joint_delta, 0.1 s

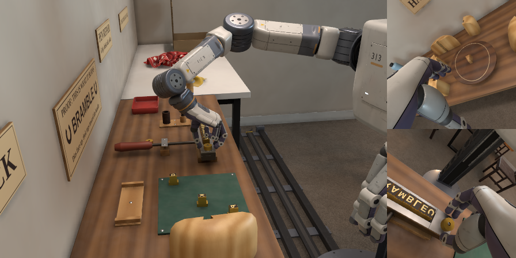R joints 100 30 -117 69 -48 99 44, 529 -217 69, 0 0 -100, -98 21 0, 34, tips 14 22 124, 24 71 125, 6 71 125, -10 41 59, -22 40 54. L joints 55 72 -18 113 74 -97 28, 490 400 271, 0 0 -100, -100 0 0, 96, tips 15 12 123, 21 -106 124, 4 -106 125, -13 -107 122, -28 -104 102. Torso joints 593. Base. Camera 818 654 539, -25 -87 -42, -96 29 -3

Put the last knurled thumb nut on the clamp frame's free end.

R508501503501502509502501t501500500i500501500m500501500r500499506l501499505 L499501500500500500500500
